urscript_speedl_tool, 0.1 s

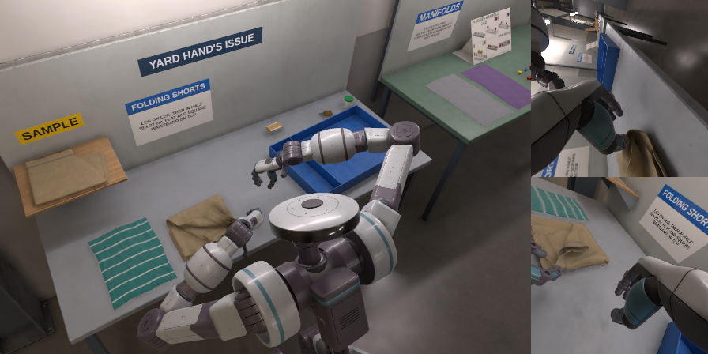R 26 1384 1245, 0 100 0, -92 0 39, 30, tips 21 33 153, 30 83 155, 6 84 154. L -60 1426 1067, -41 70 59, -81 3 -59, 44, tips 21 -26 153, 30 -90 154, 5 -90 155. Base. Camera 2328, 2 73 68, 100 -2 0

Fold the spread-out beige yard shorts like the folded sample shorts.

speedl(in_tool([0.000, 0.000, 0.000, 0.00, 0.00, 0.00]), a=5) # right
rq_move(191) # right
set_thumb([0.000, 0.000, 0.000]) # right
set_index([0.000, 0.000, 0.000]) # right
set_middle([0.000, 0.000, 0.000]) # right
speedl(in_tool([-0.017, 0.010, -0.012, -0.05, 0.14, -0.02]), a=5) # left
rq_move(161) # left
set_thumb([0.000, 0.000, 0.000]) # left
set_index([0.000, 0.000, 0.000]) # left
set_middle([0.000, 0.000, 0.000]) # left
set_base([0.000, 0.000, 0.00])
